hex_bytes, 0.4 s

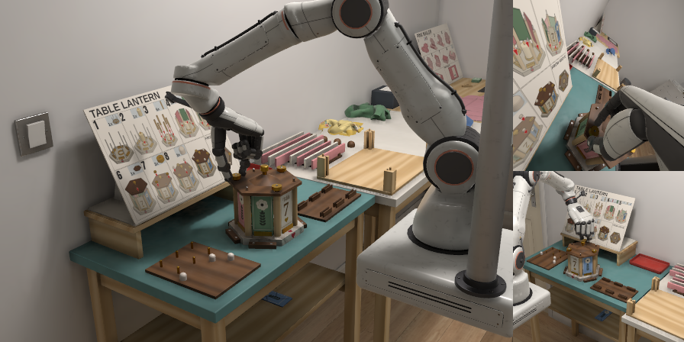R -71 551 1459, 0 100 0, 74 0 67, 13, tips 22 42 177, 23 90 178, 10 63 98, -14 59 88, -31 58 79. Base. Camera 720, -1 35 94, 100 3 0

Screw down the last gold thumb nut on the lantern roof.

800800800800800800FE57338807FB8BF7847FB800800800800800800800800800800800800
